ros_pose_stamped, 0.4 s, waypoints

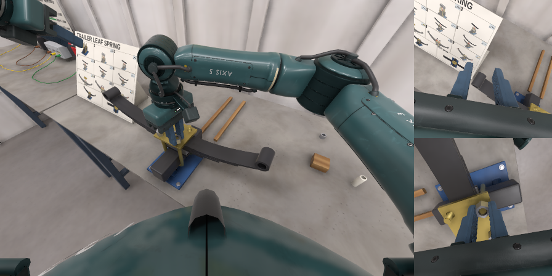R 401 83 157, 0 0 -100, -80 60 0, 18. L 544 335 351, 74 -14 -66, -18 -98 0, 32. Base. Head 0 48. Camera 108 0 481, 67 0 -74, 0 -100 0
right_pose: {position: {x: 0.4007, y: 0.0831, z: 0.1574}, orientation: {x: 0.448, y: -0.894, z: -0.001, w: 0.001}}
right_gripper: {position: 0.0183}
left_pose: {position: {x: 0.5436, y: 0.3346, z: 0.3506}, orientation: {x: 0.906, y: -0.084, z: 0.413, w: 0.039}}
left_gripper: {position: 0.0322}
base: {forward: 0.0000, left: 0.0000, turn_left: 0.000}
head: {pan: -0.001, tilt: 0.839}

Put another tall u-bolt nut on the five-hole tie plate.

right_pose: {position: {x: 0.4016, y: 0.0832, z: 0.1559}, orientation: {x: 0.261, y: -0.965, z: -0.001, w: 0.001}}
right_gripper: {position: 0.0005}
base: {forward: -0.0001, left: 0.0000, turn_left: 0.000}
head: {pan: -0.002, tilt: 0.836}
